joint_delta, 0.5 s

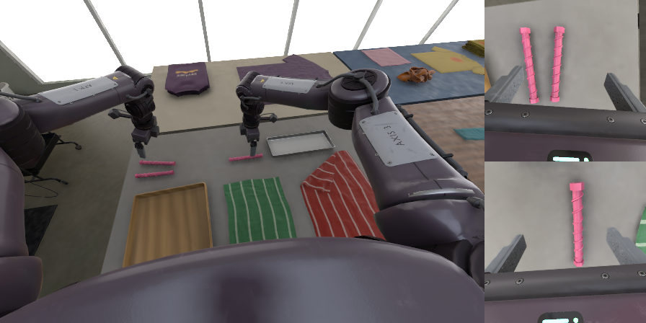R joints 91 12 -114 58 -70 13 46, 598 -111 887, 0 0 -100, -100 -3 0, 110. L joints 96 27 -116 60 -80 -3 23, 615 321 933, 6 33 -94, 98 -18 0, 110. Torso joints 759. Base. Head -8 56. Camera 128 -9 1458, 55 -8 -83, -14 -99 0

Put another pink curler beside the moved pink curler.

R443493500523540449546454 L434489451487586490522450 T503 B500500500
